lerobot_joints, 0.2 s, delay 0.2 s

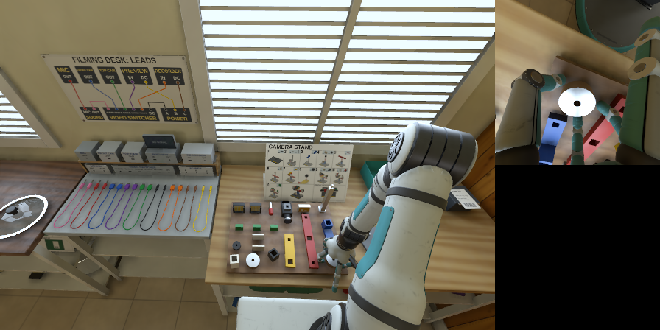R joints 25 45 129 0 6 -84, 386 -149 815, 0 0 -100, 50 86 0, 68, tips 0 -42 147, 112 -36 130, 24 34 147, -24 34 147, -112 -36 130. Torso joints 773. Base. Camera 24 189 1722, 70 3 -71, 4 -100 0
{"j1.pos": 24.6, "j2.pos": 44.6, "j3.pos": 129.3, "j4.pos": -0.1, "j5.pos": 6.2, "j6.pos": -84.2, "grip.pos": 43, "thumb_x.pos": 0.0, "thumb_y.pos": -42.1, "thumb_z.pos": 146.8, "index_x.pos": 112.5, "index_y.pos": -36.4, "index_z.pos": 129.6, "middle_x.pos": 24.4, "middle_y.pos": 34.1, "middle_z.pos": 146.6, "ring_x.pos": -24.4, "ring_y.pos": 34.1, "ring_z.pos": 146.6, "little_x.pos": -112.5, "little_y.pos": -36.4, "little_z.pos": 129.6, "t1.pos": 773.5, "forward.pos": 0.0, "left.pos": 0.0, "turn_left.pos": 0.0}

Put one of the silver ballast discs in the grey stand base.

{"j1.pos": 24.5, "j2.pos": 44.5, "j3.pos": 129.3, "j4.pos": -0.2, "j5.pos": 6.1, "j6.pos": -84.2, "grip.pos": 31, "thumb_x.pos": 0.0, "thumb_y.pos": -30.8, "thumb_z.pos": 146.8, "index_x.pos": 112.5, "index_y.pos": -36.4, "index_z.pos": 129.8, "middle_x.pos": 18.5, "middle_y.pos": 25.3, "middle_z.pos": 146.6, "ring_x.pos": -18.4, "ring_y.pos": 25.3, "ring_z.pos": 146.6, "little_x.pos": -112.5, "little_y.pos": -36.4, "little_z.pos": 129.8, "t1.pos": 773.5, "forward.pos": -0.2, "left.pos": 0.1, "turn_left.pos": 0.0}
